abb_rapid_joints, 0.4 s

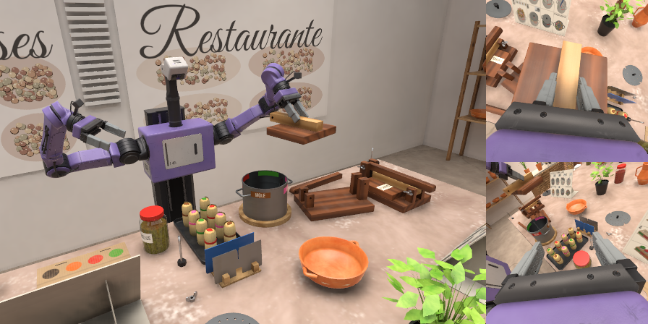R joints 147 95 81 108 107 91 -43, 418 -341 431, 56 72 -40, 75 -65 -11, 94. L joints 136 46 81 79 53 105 8, 615 312 448, 69 14 -71, 19 -98 0, 40. Torso joints 632. Base. Camera 1561 -490 752, -81 46 -37, 51 86 -3
T_ROB_R: MoveAbsJ [146.8,94.9,81.0,107.9,107.2,90.8,-42.5], vmax, fine, tool0;
T_ROB_R: g_MoveTo 94.0;
T_ROB_L: MoveAbsJ [135.7,46.4,80.8,79.0,53.0,104.7,8.0], vmax, fine, tool0;
T_ROB_L: g_MoveTo 39.8;
Set_torso [632.2];
Set_base [0.0,0.0,0.0];

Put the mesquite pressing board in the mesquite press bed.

T_ROB_R: MoveAbsJ [146.8,95.2,81.2,108.0,107.1,91.0,-42.6], vmax, fine, tool0;
T_ROB_L: MoveAbsJ [134.6,32.4,73.8,50.4,46.2,106.6,8.7], vmax, fine, tool0;
T_ROB_L: g_MoveTo 0.7;
